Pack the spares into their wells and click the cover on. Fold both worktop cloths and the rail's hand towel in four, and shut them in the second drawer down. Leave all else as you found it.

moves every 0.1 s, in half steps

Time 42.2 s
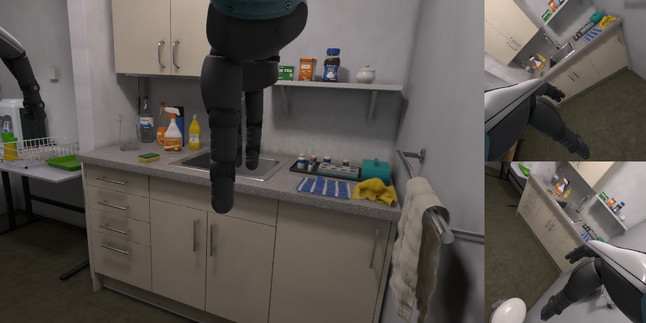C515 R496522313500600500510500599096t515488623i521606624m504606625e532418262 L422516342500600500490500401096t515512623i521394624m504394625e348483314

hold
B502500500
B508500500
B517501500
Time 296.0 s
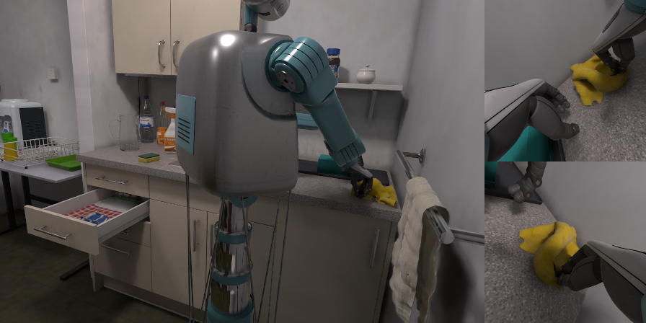C515 R617602530503600500600497495000t513541624i521548625m504549624e572542461 L620589571503600499406503533036t515479625i521427626m504428626e527530570

R479484485500496500500m501484491e516506471
R473484484500494500500e509512468
R471488484500492500500
R469494485498490500500t509546469
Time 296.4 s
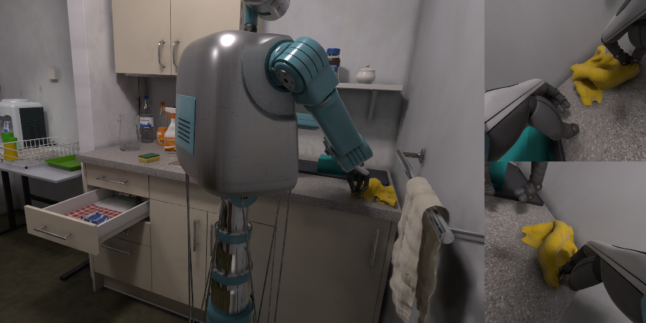C515 R612599527504600500600496500000t513541624i521547625m504549625e574544454 L620589571503600499406503533036t515479625i521427626m504428626e527530570

R469498483498490500500
R467498483500490502500
R467500483500492502500
R469500485500492500500
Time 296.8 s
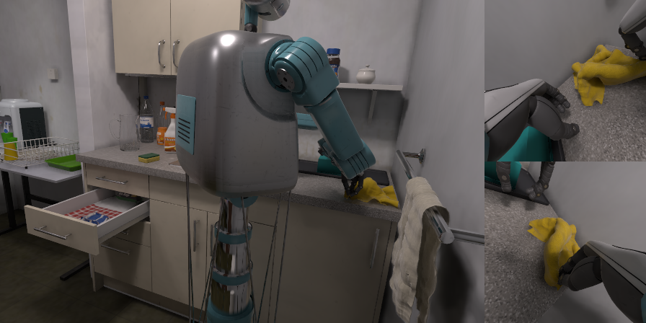C515 R605598523503600501600497507000t513541624i521547625m504549625e574548448 L620589571503600499406503533036t515479625i521427626m504428626e527530570

R471500486500492500500m501484490
R476498488500492500500
R485498492
R493500497498498500500
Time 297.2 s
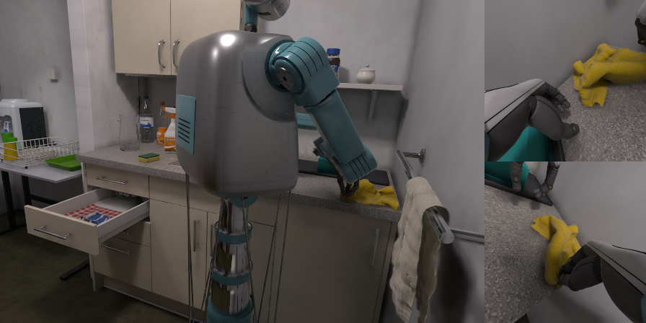C515 R600598521503600501599497511000t513542624i521547625m504549625e573549444 L620589571503600499406503533036t515479625i521427626m504428626e527530570

hold
hold
hold
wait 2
R500500502
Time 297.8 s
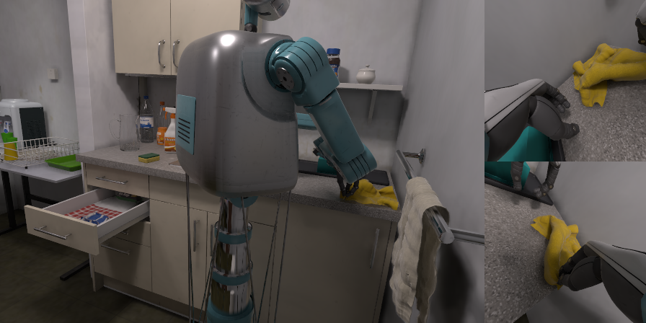C515 R600598521503600500599497511000t513542624i521547625m504549625e573549444 L620589571503600499406503533036t515479625i521427626m504428626e527530570

hold
hold
hold
L498504490500498500500
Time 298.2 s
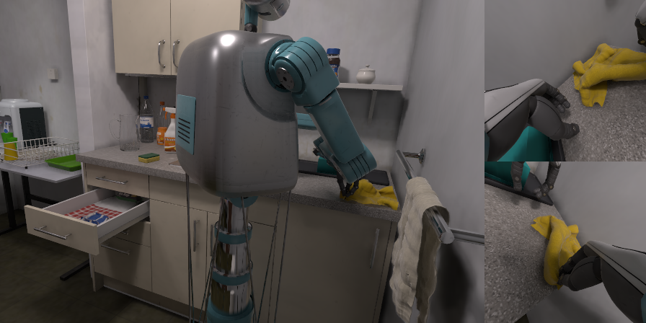C515 R600598521503600500599497511000t513542624i521547625m504549625e573549444 L620589571503600499406503533036t515479625i521427626m504428626e527530570

L499510480500496500500
L498514474500494500500
L499516470500492500500
L498516472500492500500
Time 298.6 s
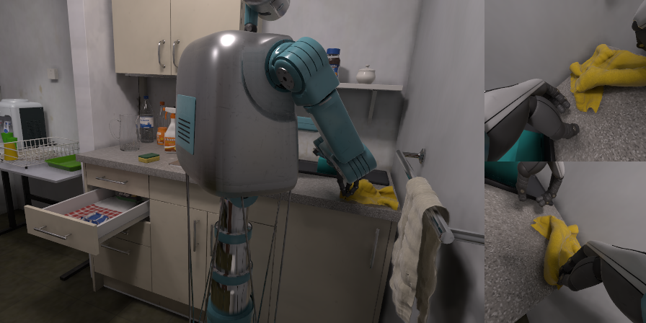C515 R600598521503600500599497511000t513542624i521547625m504549625e573549444 L620592565503600499404503528036t515479625i521427626m504428626e526533569

L497516470500492500500
L498514472500492500500
L499514470500492500500
L499516472500494500500
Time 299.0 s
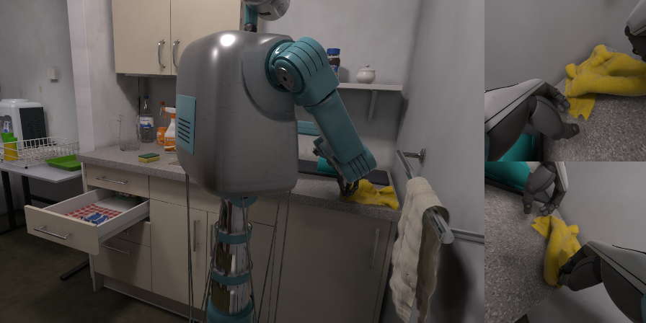C515 R600598521503600500599497511000t513542624i521547625m504549625e573549444 L619595559503600500403503522036t515479625i521427626m504428626e524536567

L502518473500494500500
L508520476
L515520481
L522516486
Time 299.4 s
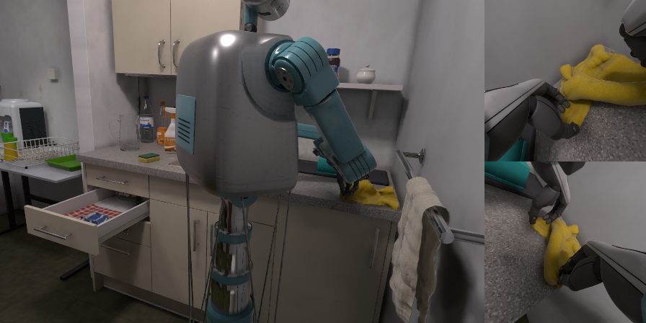C515 R600598521503600500599497511000t513542624i521547625m504549625e573549444 L621599555503600500402503520036t515479625i521427626m504428626e526537563

L526512488
L523512492
L515514495
L508510499
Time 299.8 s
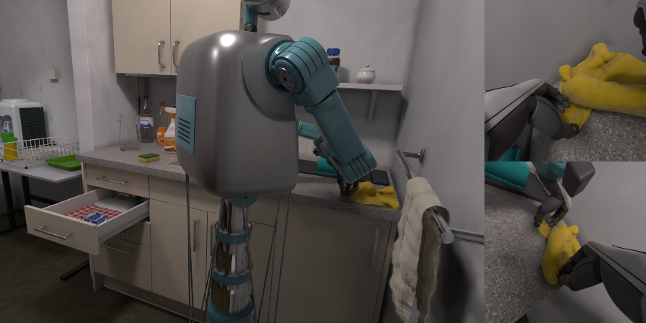C515 R600598521503600500599497511000t513542624i521547625m504549625e573549444 L625602553503600499402503520036t515479625i521428626m504428626e533533556

hold
hold
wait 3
L498502502
hold
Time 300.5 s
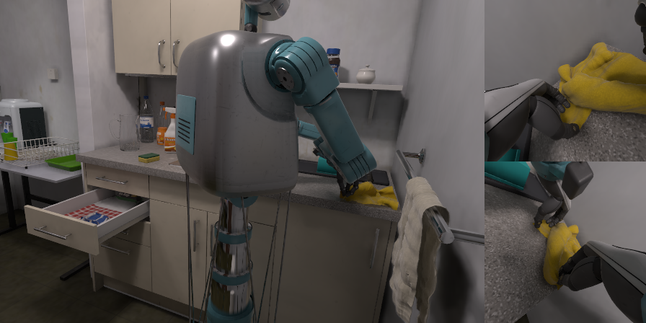C515 R600598521503600500599497511000t513542624i521547625m504549625e573549444 L625602553503600500402503520036t515479625i521428626m504428626e533533555

hold
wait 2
L500502500
L500504500
L500506500
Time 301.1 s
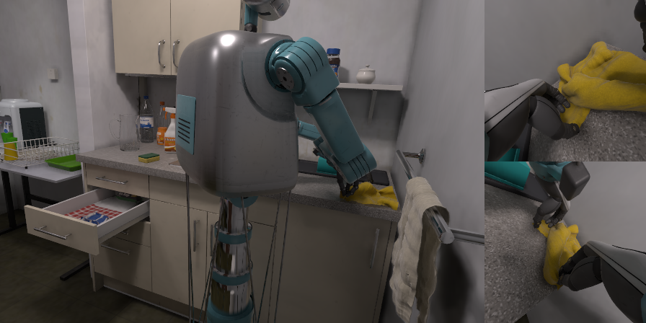C515 R600598521503600500599497511000t513542624i521547625m504549625e573549444 L625603553503600500402503520036t515479625i521428626m504428626e533532555

L500506500
hold
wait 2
Lt500496500i500505500m500504500
L500506498t500495500i500506500m500506500
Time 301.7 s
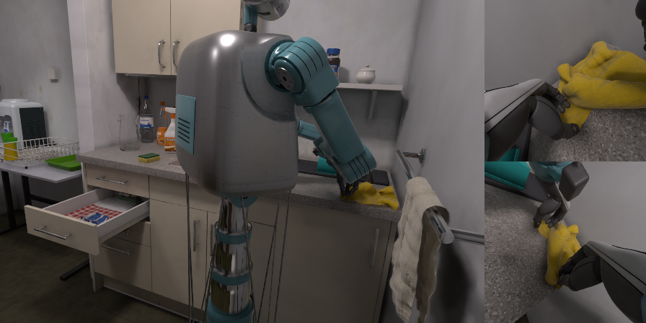C515 R600598521503600500599497511000t513542624i521547625m504549625e573549444 L626603553503600500402503520036t515479625i521428626m504428626e534532555

Lt500495500i500507500
Lt500495500i500507500m500506500
Lt500495500i500507500m500505500
L496508501t500495500i500507500m500505500
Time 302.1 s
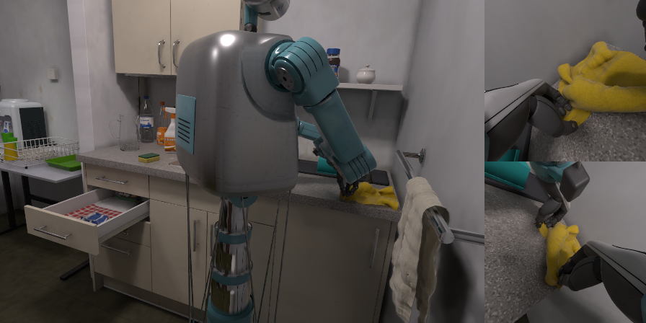C515 R600598521503600500599497511000t513542624i521547625m504549625e573549444 L626603553503600500402503520020t515472625i521437626m504437625e534532554

Lt500495500i500507500m500505500
L496508501t500495500i500507500m500505500
Lt500495500i500508499m500505500
Lt500494500i500508499m500505500
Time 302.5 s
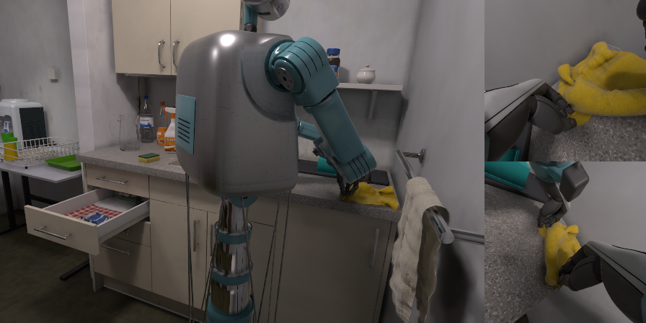C515 R600598521503600500599497511000t513542624i521547625m504549625e573549444 L626603553504600500402504520008t515467625i521445626m504443625e534532554

Lt500494500i500507499m500505500
Lt500494500i500506499m500505500
Lt500493500m500505500
Lt500492499m500505500
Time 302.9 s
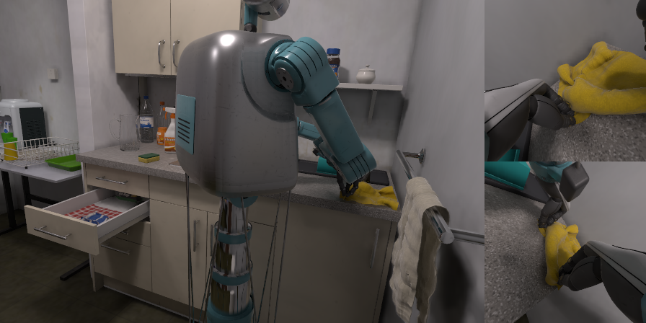C515 R600598521503600500599497511000t513542624i521547625m504549625e573549444 L626603553503600500402503520000t515463626i521452625m504449626e534532554

Lt500494498m500501499
Lt503475490i498514494m500507496
L496506501t506459477i496524486m501513492
L498506500t508451468i495529481m501517490
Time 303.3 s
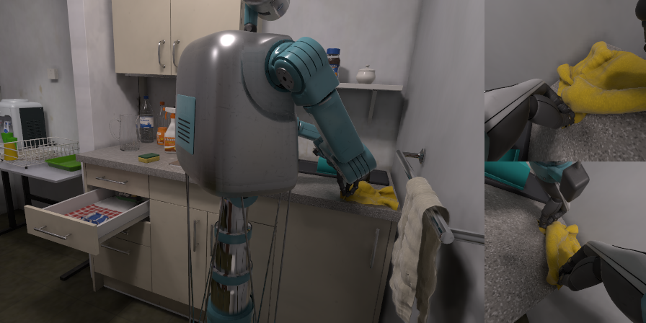C515 R600598521503600500599497511000t513542624i521547625m504549625e573549444 L626603553503600500402503521000t513460625i521455624m504450625e534532555

hold
L498506500
Lt510456470
hold
L498508498
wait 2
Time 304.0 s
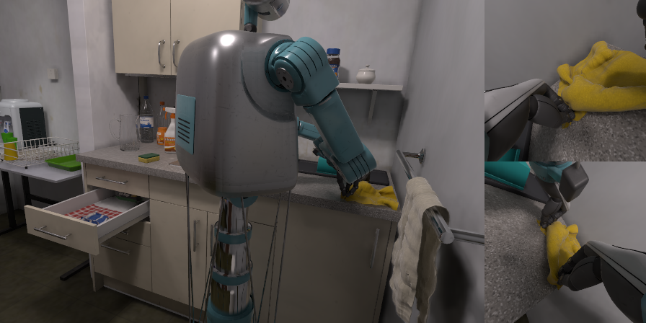C515 R600598521503600500599497511000t513542624i521547625m504549625e573549444 L626603553503600500402503520000t512455623i521457623m504449626e534532554

hold
L498506498
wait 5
R500494502500498500500 L492494501498498500500
R500486502 L486482504
R500478502500496500500 L479472507498496500500t510462473i496524483
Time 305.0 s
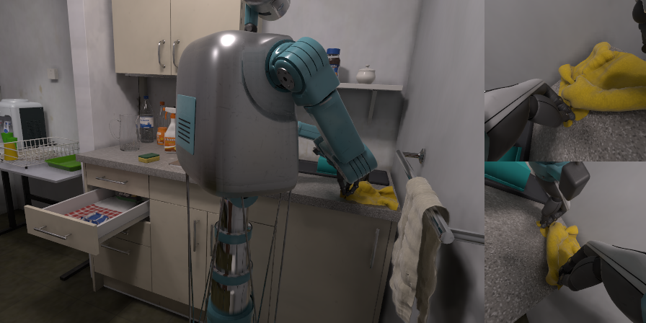C515 R600597521503600500599497512000t513542624i521547625m504549625e573549444 L625601554503600499402503519000t512451622i521459622m504450625e531534558

R501476504500494500500e515490495 L475464510498494500500
R501474504500490500500 L471466511500494500500
R501474504500490500500t509546470 L470470513500494500500
R499476504500490500500 L468474515500494502500t503505503i501493503m500500499
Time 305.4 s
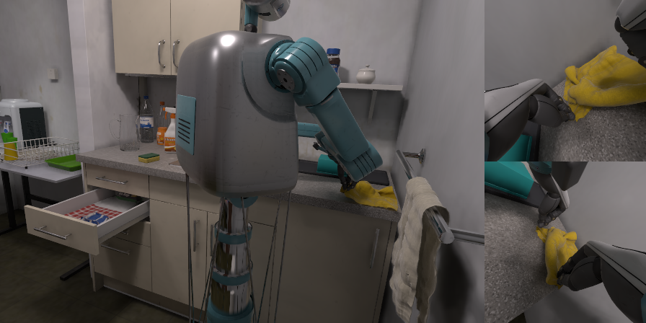C515 R600591522503600501598497518000t513542624i521547625m504549625e576547443 L619594556503600499401503515000t512451622i520459622m504450625e522539567

R499480504500490500500 L466476518500494502500t503505502i501491503
R498482502500488500500 L464478516498494500500t503504502m500501499
R500482502500490500500 L464478516498494500500t504497499i499501499m500505498
R499482504500490500500 L466478516500494500500t504490496i500505498m500507497
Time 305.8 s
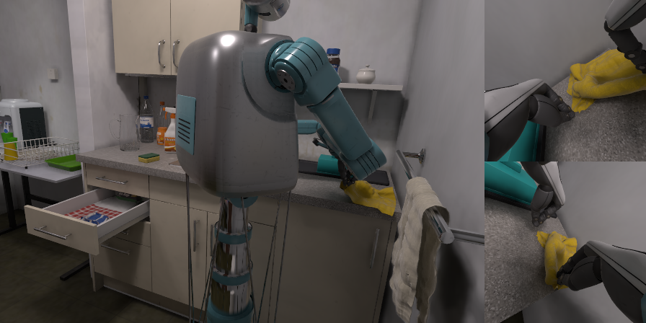C515 R600587523503600501597496525000t513542624i521547625m504549625e578546442 L611589560503600499401503511000t512452623i521454624m504448626e514541573

R499484504500490502500 L466478518500492500500t503496498i501501500m500504498
R498486502500492500500 L470482515t502501500i501497501m500502499
R498488502500494500500 L475486510500496502500t501503500i501496501m500501499
L485492506t501503501i501496502
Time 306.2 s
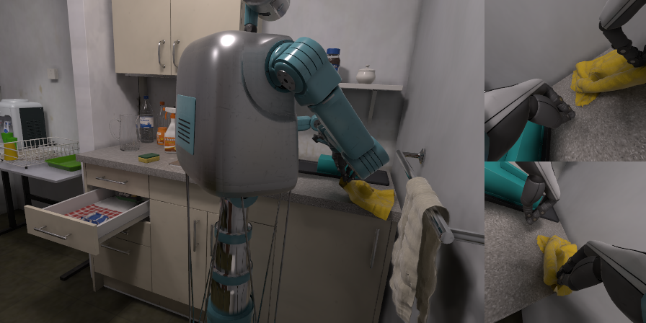C515 R600584523503600501595497531000t513542624i521547625m504549625e579545442 L605585563503600499400503506000t512452622i522455624m503448626e508542577

R502498500500498500500 L496498503500498500500t501504501i502495502m501500500
Lt500503501m500501500
Lm500501500
hold
Lt500504500m500500499
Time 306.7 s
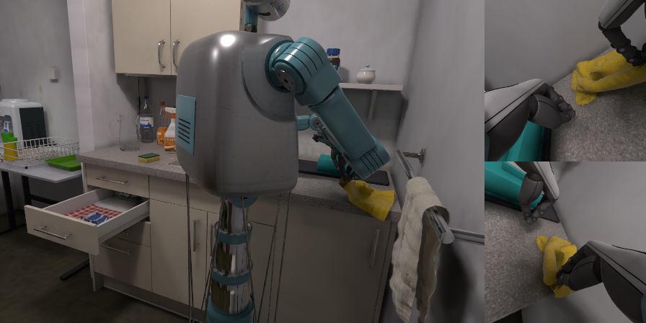C515 R600584523503600501595497532000t513542624i521547625m504549625e580545442 L604585563503600499400503505000t512452622i523453625m503448627e508542577

Li501496501
Li501497501
Lt499503501i502498501
Lt499510502i503491502m499494501
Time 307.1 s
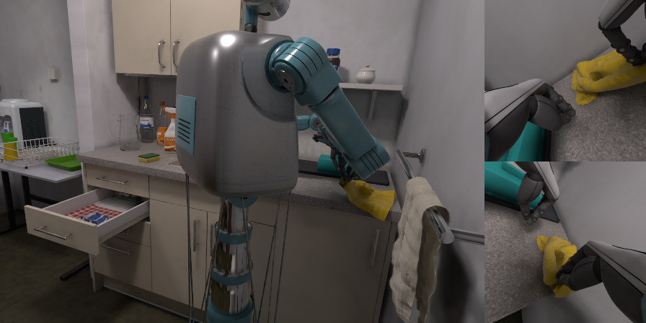C515 R600584523503600501595497532000t513542624i521547625m504549625e580545442 L604585563503600499400503505000t512454621i524451625m502447626e508542577

Lt499524503i502479503m500479502
Lt500531502i500468502m500475501
Lt501525500i498476500m501481499
Lt502513500i498487498m501489499
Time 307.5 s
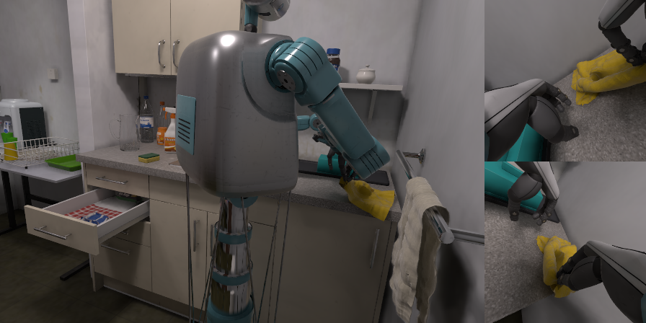C515 R600584523503600501595497532000t513542624i521547625m504549625e580545442 L604585563503600499400503505048t512485623i525421627m502422626e508542577

Li498497498m501495499
Li498499499
Lt501500500
Lt501500500
hold
Li499500500
Lt501499500i499501499m501501499
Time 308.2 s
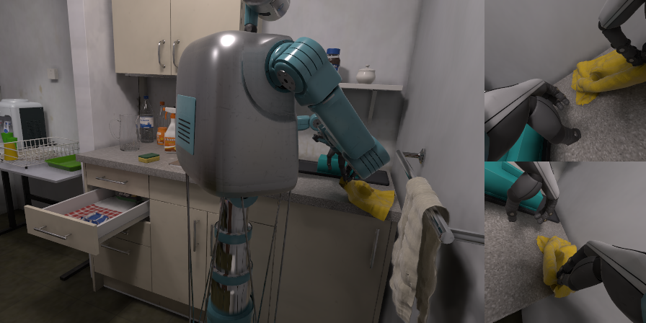C515 R600584523503600501595497532000t513542624i521547625m504549625e580545442 L604585563503600499400503505053t514487624i522419626m503419626e508542577

L507506495500504502500
L515512492501508504500t501499501
L518518489501508504500
L518520487501508504500
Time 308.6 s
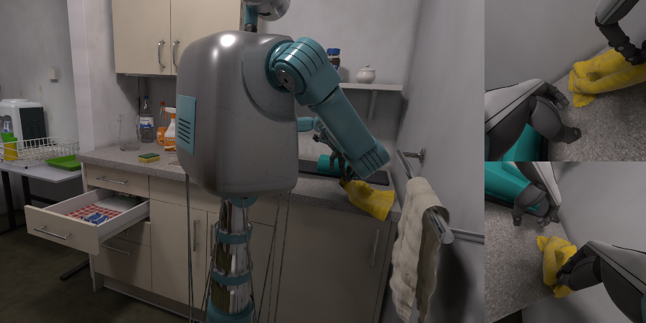C515 R600584523503600501595497532000t513542624i521547625m504549625e580545442 L607588561500600500401500510051t515487625i521420625m504420625e511541576

L520520487501510506500
L520518487501510506500
L520518487501508504500
L518518487501508504500
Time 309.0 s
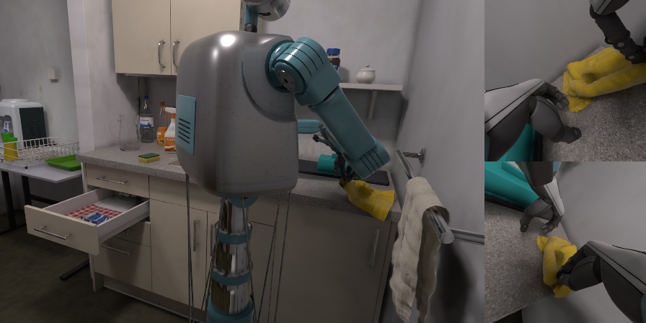C515 R600584523503600501595497532000t513542624i521547625m504549625e580545442 L611592558496600500402496517051t515486625i521420625m504420625e517540572

L518520487501510506500
L520518487501510506500
L520518489501508504500
L520518489501506504500
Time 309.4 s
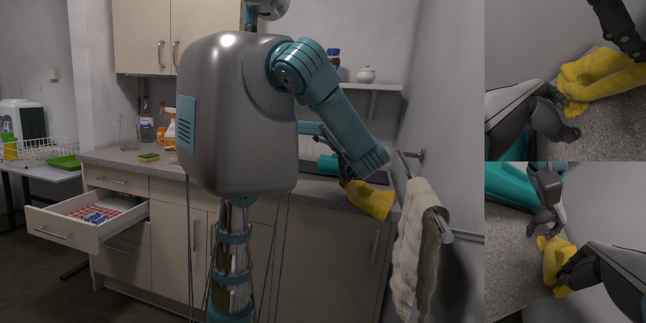C515 R600584523503600501595497532000t513542624i521547625m504549625e580545442 L615596556493600501403492523051t515486625i521420625m504420625e524537567

L521520491501504504500
L525518490503502504500
L527514492
L527508492500500502500
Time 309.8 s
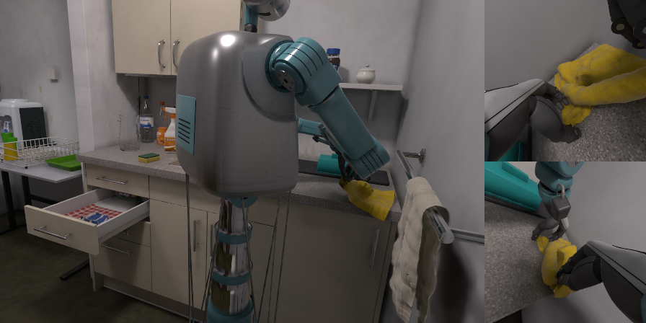C515 R600584523503600501595497532000t513542624i521547625m504549625e580545442 L620599554490599502404490525051t515486625i521420625m504420625e532532559

L527504492
L525500490
Le536452458
L504500499
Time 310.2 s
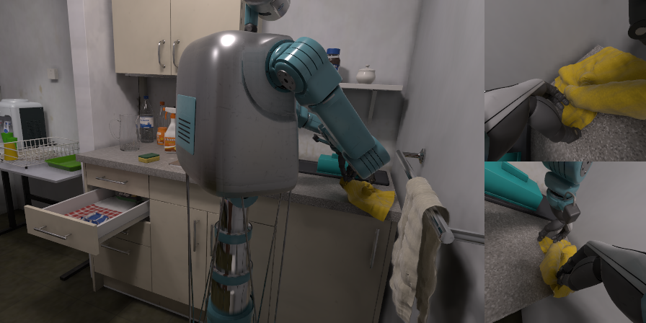C515 R600584523503600501595497532000t513542624i521547625m504549625e580545442 L624599552490599502404490525051t515486625i521420625m504420625e541522549

hold
hold
hold
hold
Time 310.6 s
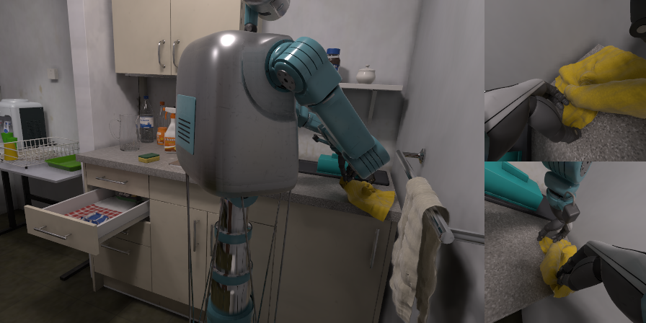C515 R600584523503600501595497532000t513542624i521547625m504549625e580545442 L624599552490599502404490525051t515486625i521420625m504420625e542521548

L500502500
L498504500
L498506498
hold
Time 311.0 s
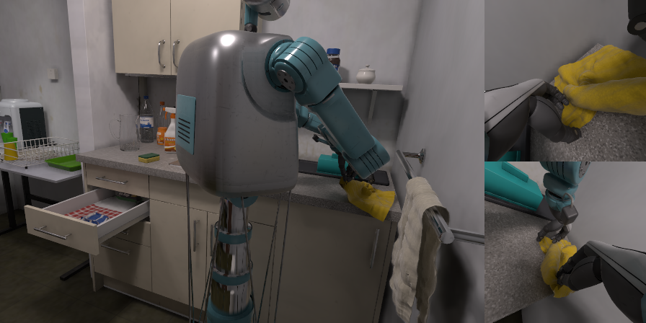C515 R600584523503600501595497532000t513542624i521547625m504549625e580545442 L624600552490599502404490525051t515486625i521420625m504420625e542521548

L500502500
hold
hold
Lt500497499i500502500m500502500e505494493
Lt500495499i500505500m500505500
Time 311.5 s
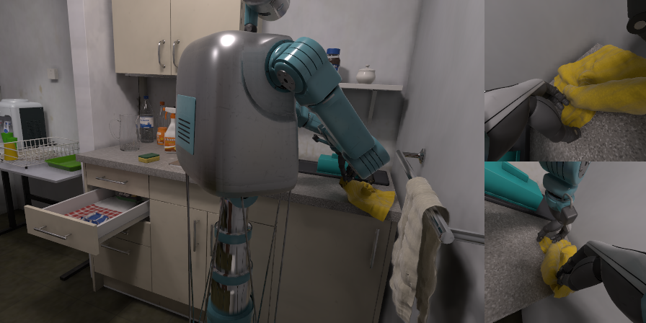C515 R600584523503600501595497532000t513542624i521547625m504549625e580545442 L624600552490599502404490525048t515485624i521421625m504421625e542521547

Lt500495500
Lt500496500i500504500m500505500
Lt501490499i500506500
Lt500499500i500501500m500501500
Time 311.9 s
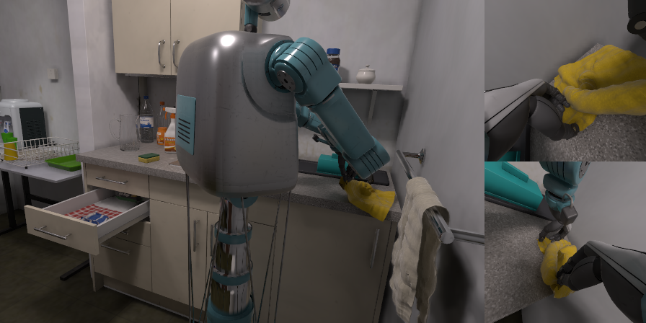C515 R600584523503600501595497532000t513542624i521547625m504549625e580545442 L624600552490599502404490525037t515479624i521427625m504426625e542521547

Lt501491498i500506499m500503499
Lt500503500i500499500m500500501
L502502500500500498500t500504501e495506507
L506502499498502490500m500499501e472538537
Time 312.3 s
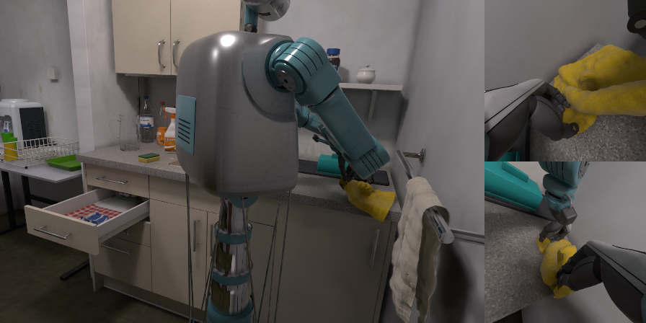C515 R600584523503600501595497532000t513542624i521547625m504549625e580545442 L624600552491600502404491525036t515478624i521428625m504427626e542521547

L506504497497504482500
L501510496497504482500
L503510495496502486500
L503506495497500492500
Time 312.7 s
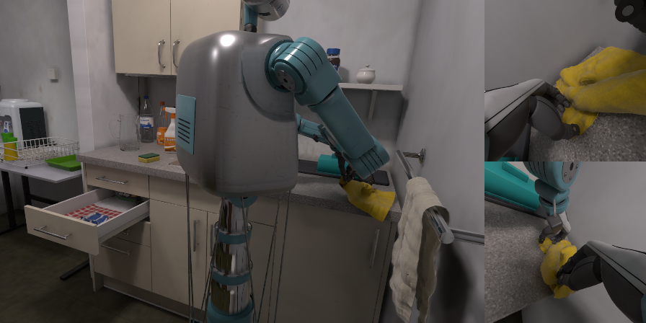C515 R600584523503600501595497532000t513542624i521547625m504549625e580545442 L626602551502600500404502527038t515480625i521427625m504427626e535530555

L501504496499500496500
hold
hold
hold
hold
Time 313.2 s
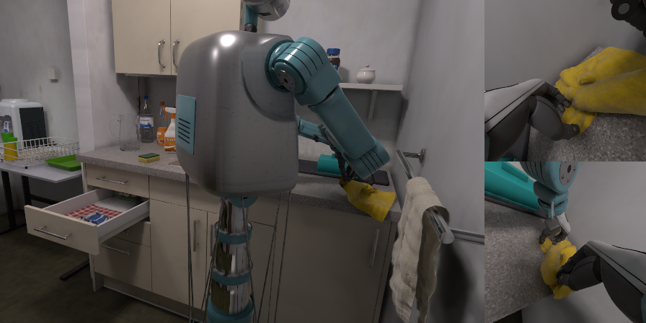C515 R600584523503600501595497532000t513542624i521547625m504549625e580545442 L626602551503600500404503527038t515480625i521427625m504427626e534531555

L500502500
L500506502
L502506500
L502506500
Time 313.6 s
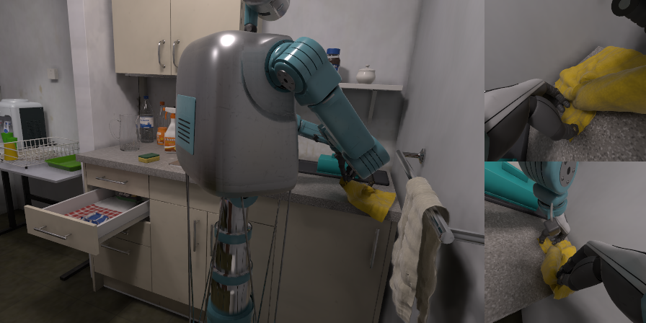C515 R600584523503600501595497532000t513542624i521547625m504549625e580545442 L626603551503600500404503527038t515480625i521427625m504427626e535530554

L500508500
Lt500499500
Li500499501m500499500
hold
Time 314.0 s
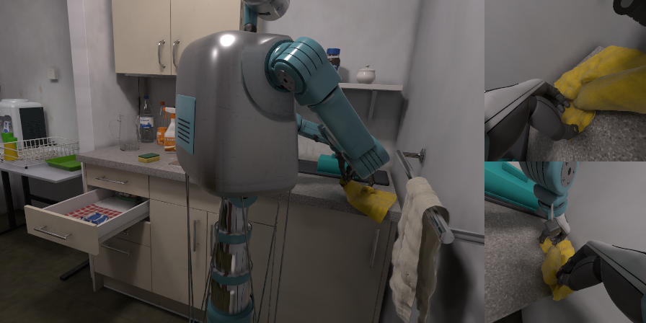C515 R600584523503600501595497532000t513542624i521547625m504549625e580545442 L626603551503600500404503527038t515481625i521427626m504427625e536530553

Lm500499499
hold
Lt500495500i500505500m500504500
Lt500494500i500506500
Li500507500
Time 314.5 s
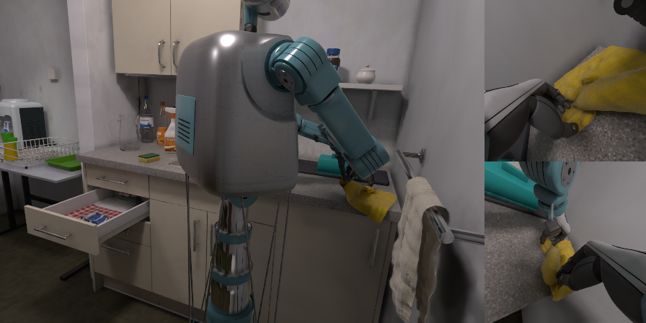C515 R600584523503600501595497532000t513542624i521547625m504549625e580545442 L626603551504600500404504527030t515476625i521432626m504430625e536530553

Lt500495500i500507499m500505500
Lt500495500i500507499
Lt500495500i500506500m500505500
L496508501t500495500i500505500m500504500
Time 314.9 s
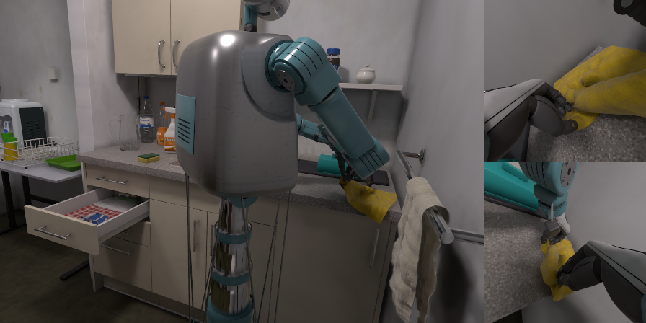C515 R600584523503600501595497532000t513542624i521547625m504549625e580545442 L626603551504600500404504527019t515471625i521439626m504435625e536530553

Lt500495500i500505500m500504500
Lt500495500i500506500m500504500
Lt500495500i500505500m500504500
Lt500495500i500506500m500504501
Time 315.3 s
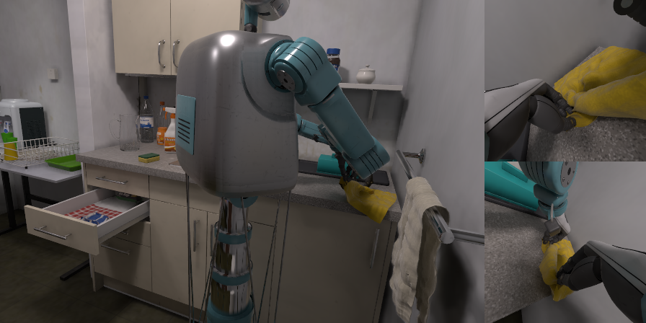C515 R600584523503600501595497532000t513542624i521547625m504549625e580545442 L626603551504600500404504527008t515466625i521445626m504441625e536530553

Lt500494500i500506500m500504501
L496510501t500494500i500506499m500505500
Lt500494499i500506498m500506499
L494510501t500493499m500506499
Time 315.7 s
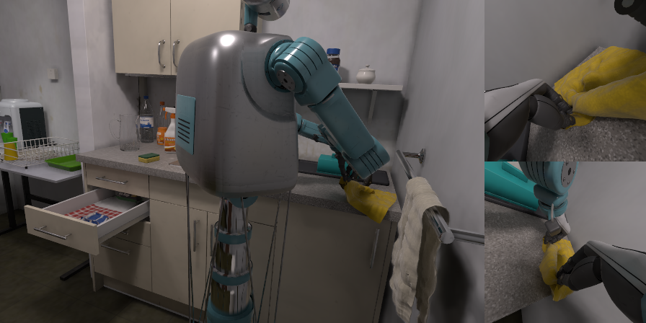C515 R600584523503600501595497532000t513542624i521547625m504549625e580545442 L626603551504600500404504527000t515463625i522449626m504446625e536529553

Lt500497499i499502499m500505500
Lm500505500
L494508501t501495498m500501499
Lt502486496i499507497m500503498
